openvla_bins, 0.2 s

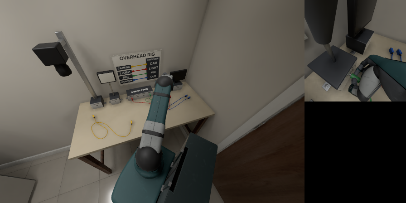R 127 -100 1110, -49 36 80, 84 -4 54, 2, tips 17 34 106, 19 58 109, 6 45 63. Base. Head -59 47. Camera 1629, 0 -69 -73

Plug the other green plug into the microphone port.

128 128 128 128 128 128 23 128 124 129 128 132 128 128 128 128 128 128 128 128 128
